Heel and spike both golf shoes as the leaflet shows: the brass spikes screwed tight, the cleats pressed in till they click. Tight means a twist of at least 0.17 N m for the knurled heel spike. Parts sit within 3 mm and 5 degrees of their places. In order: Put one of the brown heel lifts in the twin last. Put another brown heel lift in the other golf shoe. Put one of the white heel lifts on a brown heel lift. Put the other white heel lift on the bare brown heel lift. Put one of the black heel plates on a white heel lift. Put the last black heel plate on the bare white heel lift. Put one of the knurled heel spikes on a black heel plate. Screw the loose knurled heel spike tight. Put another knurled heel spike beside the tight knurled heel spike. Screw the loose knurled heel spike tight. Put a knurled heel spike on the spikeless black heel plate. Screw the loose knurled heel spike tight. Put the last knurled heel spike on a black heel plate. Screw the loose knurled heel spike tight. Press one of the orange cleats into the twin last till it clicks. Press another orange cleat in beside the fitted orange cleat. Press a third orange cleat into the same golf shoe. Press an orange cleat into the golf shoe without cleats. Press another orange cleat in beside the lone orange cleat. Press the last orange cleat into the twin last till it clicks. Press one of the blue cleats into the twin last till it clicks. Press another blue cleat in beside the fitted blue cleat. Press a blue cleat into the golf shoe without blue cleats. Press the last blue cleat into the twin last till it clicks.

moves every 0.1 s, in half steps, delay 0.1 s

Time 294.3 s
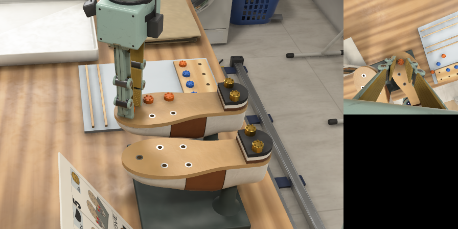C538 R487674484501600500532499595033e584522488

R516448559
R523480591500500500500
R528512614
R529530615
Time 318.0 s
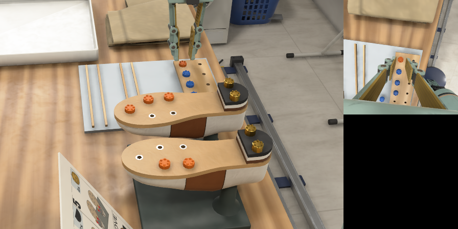C538 R518705585500600500598500519033e583532542

R500524500
R500520500
R500512500
R500506500
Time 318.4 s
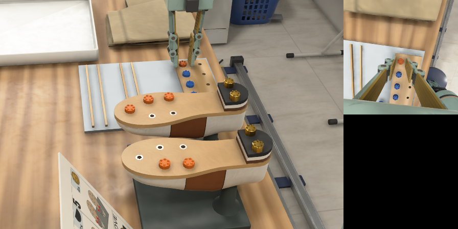C538 R518710585500600500598500519033e580534544

hold
R500500500500500500477
hold
hold
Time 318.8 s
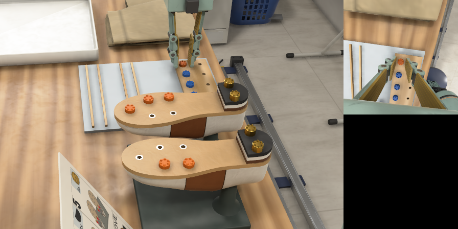C538 R518711586500600500598500519027e580534544

hold
hold
hold
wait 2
R499472494
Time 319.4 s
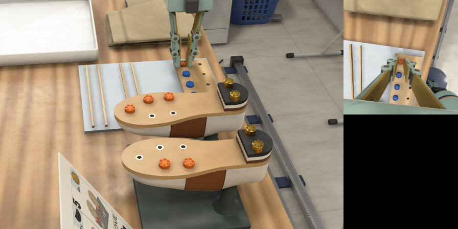C538 R518711586500600500598500518020e580534544

R498442483
R493424450
R486432418
R481440391
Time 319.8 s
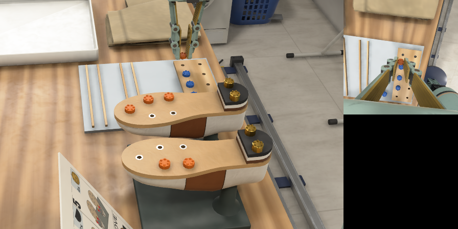C538 R517700579499600500598501518020e585529538

R479444381
R477448377
R478448379
R480448378
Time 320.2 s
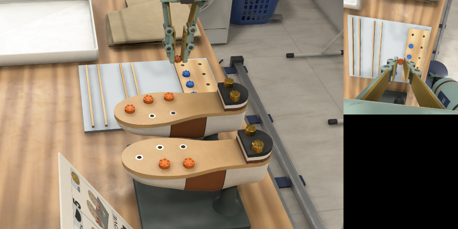C538 R513688555500600502598500518020e591522521

R479448377
R479450377
R479448377
R478450379
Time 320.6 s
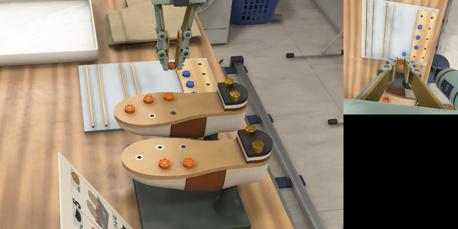C538 R509677530500600503598500518020e597518508

R479450377
R478452375
R477460373
R476474371
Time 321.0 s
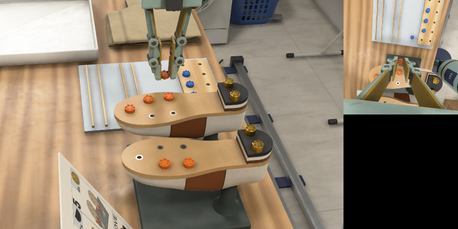C538 R504667504500600502598500518020e601515497

R475492369
R474504368
R476508367
R478510370
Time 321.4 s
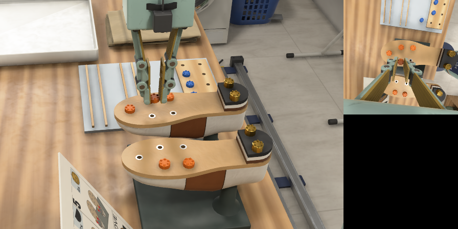C538 R499665478500600502598499518020e599516487

R479510381
R480512398
R483512417
R489518443
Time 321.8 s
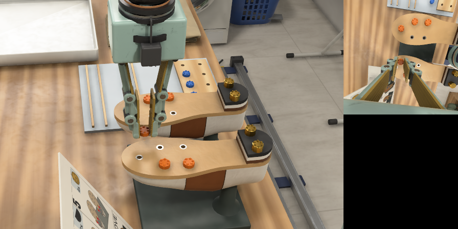C538 R496666455500600502598499518020e593519477

R492520466
R495516485
hold
hold
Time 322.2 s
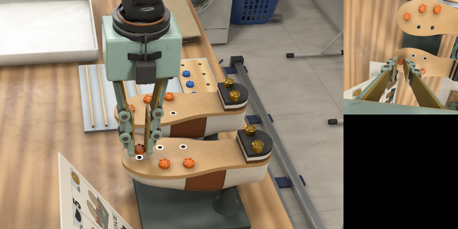C538 R494670448500600500598500519020e590521474

hold
R500502500
R500504500
R500506500
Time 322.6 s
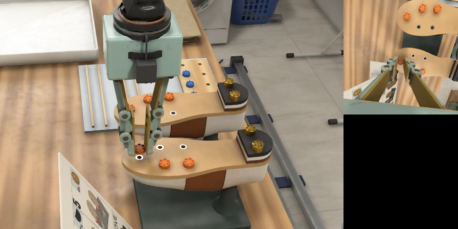C538 R494670448500600500598500518020e590521474

R500508500
R500510500
R500512500
R500512500
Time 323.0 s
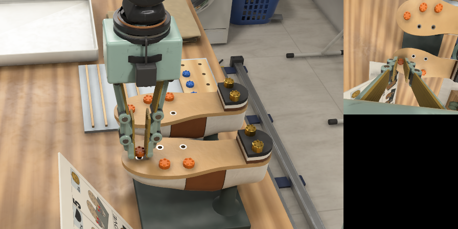C538 R494672448500600500598500518020e589521474

R500510500
R500510500
R500512500
R500512500
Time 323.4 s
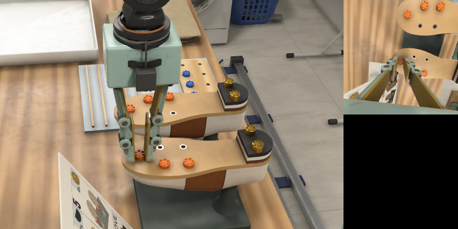C538 R494673448500600500598500518020e588522473

R500518500
R500520500
R501520502
hold
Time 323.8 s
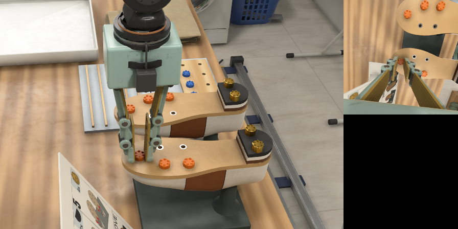C538 R494674448500600500598500519020e588522473

R501516502
R501512502
R501508502
R501502502
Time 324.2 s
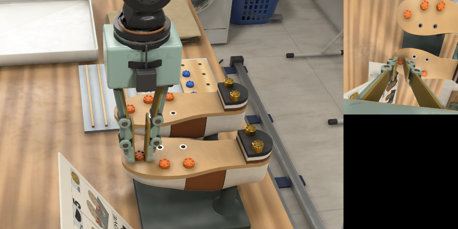C538 R494674448500600500598500519020e588522473

R501498502
R501494502
hold
hold
R500500500
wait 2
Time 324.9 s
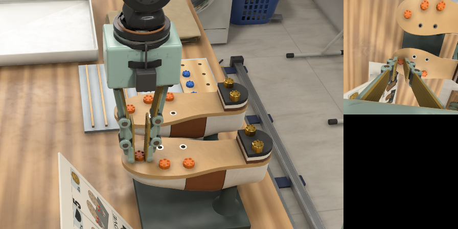C538 R494674448500600500598500518020e588522473

hold
R501500502500500500513
hold
hold
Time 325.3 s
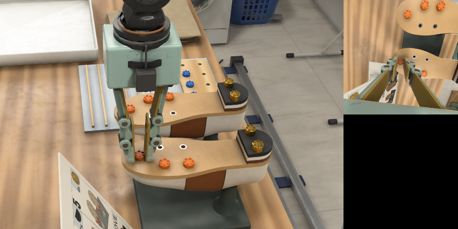C538 R494674448500600500598500518020e588522473

R500500500
hold
hold
hold
hold
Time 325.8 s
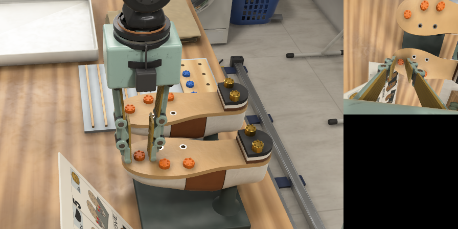C538 R494674448500600500598500519033e588522473

R502470508
R505444524
R515448562
R520478598
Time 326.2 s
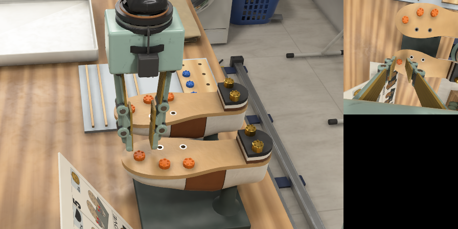C538 R495666452499600500598501519033e591520475

R525498622
R529502626
R528506627
R527506630
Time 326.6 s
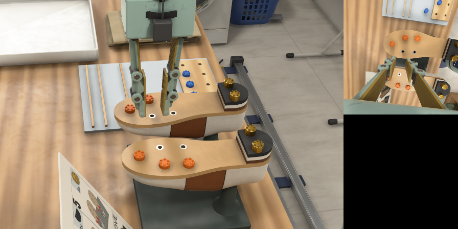C538 R500665476499600498598501519033e598516485

R529508629
R529512626
R528532618
R523556609
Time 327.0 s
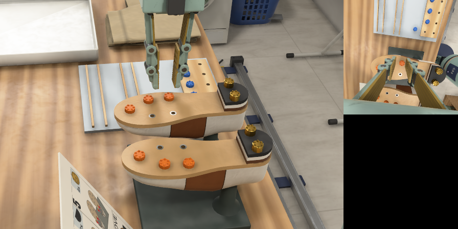C538 R506668502499600497598501519033e602515495

R520580599
R519590591
R519592582
R517586574
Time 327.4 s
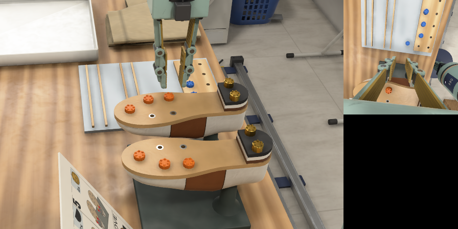C538 R510684522500600497598500519033e596518504

R514576564
R512566550
R507550532
R504538516
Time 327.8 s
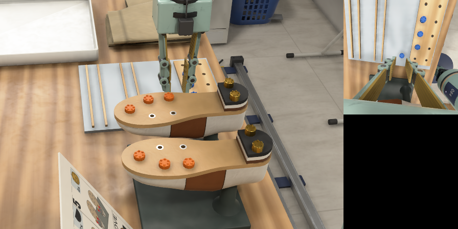C538 R513699534500600498598500519033e586523513

R501522506
hold
hold
hold
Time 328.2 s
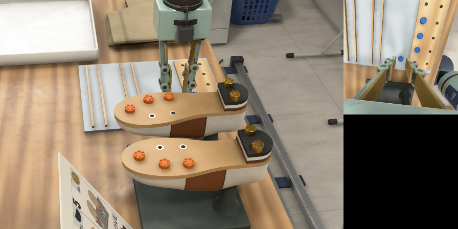C538 R513702535500600499598500518033e583525515

R500514500
R500526500
R500534500
R500530500
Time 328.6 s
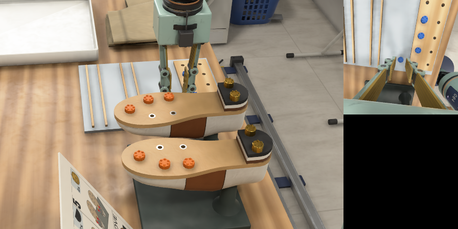C538 R513706535500600500598500519033e581526515

R500524500
R500520500
R500512500
R500506500
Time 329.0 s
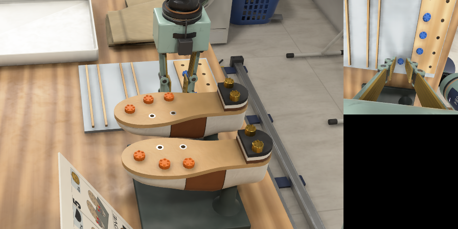C538 R513711535500600500598500519033e577528516

hold
R500500500500500500476
hold
hold
hold
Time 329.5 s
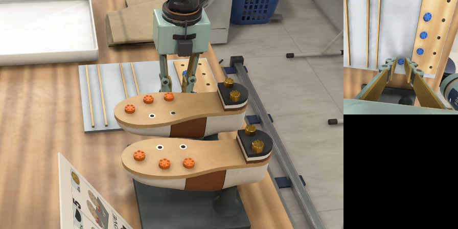C538 R513711535500600500598500519022e576529516

hold
hold
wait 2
R501472497
R500444491
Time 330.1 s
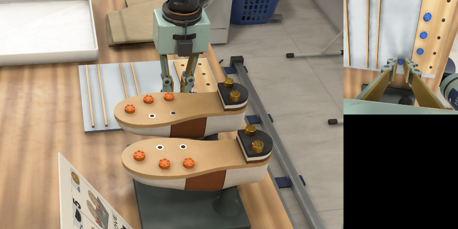C538 R513711535500600500598500519020e576529516

R500414473
R496408453
R496400433
R495402422
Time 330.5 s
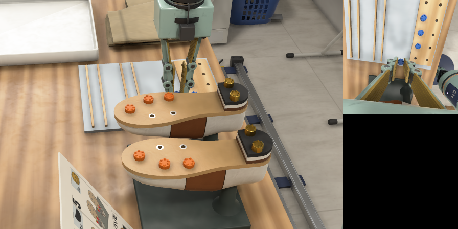C538 R513696530499600500598501518020e588522510

R495404418
R494406416
R494410411
R491424406
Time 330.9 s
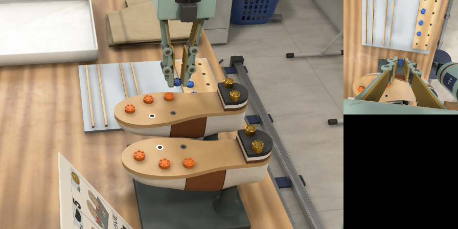C538 R512676514499600502598500518020e602515500

R493450401
R492480399
R494506411
R495518427
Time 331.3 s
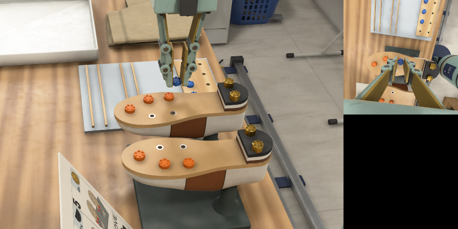C538 R511664494500600502598500518020e608513492

R496526453
R498528474
R498520492
hold
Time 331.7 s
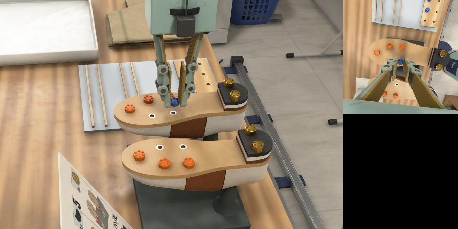C538 R510669484500600501598499518020e604514489

hold
hold
hold
R500502500
R500506500
